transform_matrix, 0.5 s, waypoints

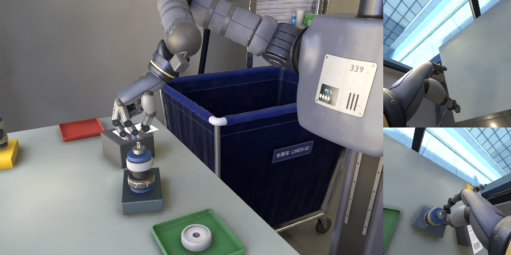R 526 -191 174, 0 0 -100, 92 -40 0, 0, tips 12 39 123, 21 42 121, 10 66 128, -11 43 56, -22 42 51. L 466 363 229, 0 0 -100, -100 0 0, 96, tips 15 12 123, 21 -106 124, 4 -106 125, -13 -107 122, -28 -104 102. Base. Camera 764 430 465, -48 -79 -39, -85 52 -1
right matrix: 0.402 0.916 0.000 0.526 0.916 -0.402 -0.002 -0.191 -0.002 0.001 -1.000 0.174; gripper: 0.000; thumb: 0.012 0.039 0.123; index: 0.021 0.042 0.121; middle: 0.010 0.066 0.128; ring: -0.011 0.043 0.056; little: -0.022 0.042 0.051
left matrix: 0.001 -1.000 0.000 0.466 -1.000 -0.001 0.000 0.363 0.000 0.000 -1.000 0.229; gripper: 0.096; thumb: 0.015 0.012 0.123; index: 0.021 -0.106 0.124; middle: 0.004 -0.106 0.125; ring: -0.013 -0.107 0.122; little: -0.028 -0.104 0.102
base: 0.000 0.000 0.000

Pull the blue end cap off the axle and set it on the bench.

right gripper: 0.027; thumb: 0.015 0.024 0.124; index: 0.025 0.066 0.125; middle: 0.009 0.076 0.126; ring: -0.010 0.039 0.059; little: -0.021 0.040 0.056
